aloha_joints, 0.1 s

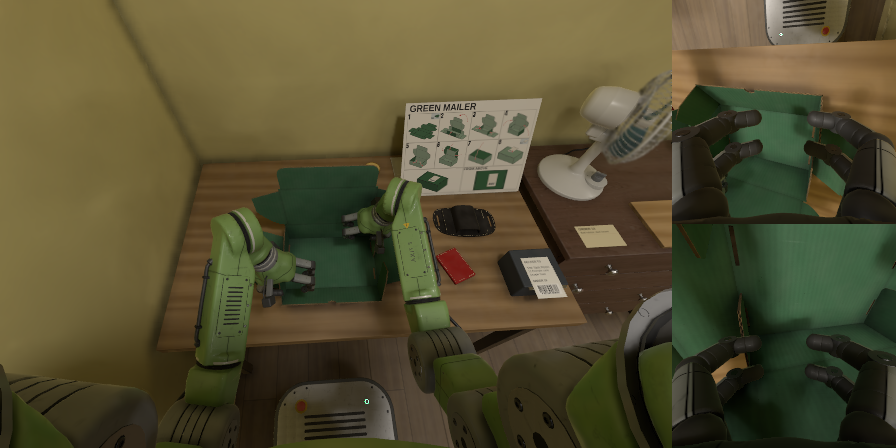R joints -4 -4 29 84 157 112 59, 538 -101 87, 26 26 -93, -5 97 25, 44, tips 18 -30 131, 18 30 131, -18 30 130, -18 -31 131. L joints -10 -33 56 93 139 146 46, 371 80 132, 0 -27 -96, 3 96 -27, 45, tips 19 30 131, 18 -30 131, -18 -31 131, -18 31 131. Torso joints 753. Base. Camera 99 -3 807, 55 -3 -84, -6 -100 0
[-0.166, -0.581, 0.973, 1.616, 2.418, 2.545, 0.806, 0.35, 0.019, 0.030, 0.131, 0.018, -0.030, 0.131, -0.018, -0.031, 0.131, -0.018, 0.031, 0.131, -0.078, -0.062, 0.500, 1.466, 2.740, 1.963, 1.035, 0.35, 0.018, -0.030, 0.131, 0.018, 0.030, 0.131, -0.018, 0.030, 0.130, -0.018, -0.031, 0.131, 0.753, 0.000, 0.000, 0.000]

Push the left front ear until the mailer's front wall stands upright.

[-0.143, -0.619, 0.869, 1.702, 2.519, 2.451, 0.852, 0.36, 0.019, 0.030, 0.131, 0.018, -0.030, 0.130, -0.018, -0.031, 0.131, -0.018, 0.030, 0.131, -0.066, -0.061, 0.472, 1.455, 2.792, 1.916, 1.048, 0.39, 0.018, -0.035, 0.135, 0.018, 0.031, 0.131, -0.018, 0.031, 0.131, -0.018, -0.031, 0.131, 0.752, 0.000, 0.000, 0.000]
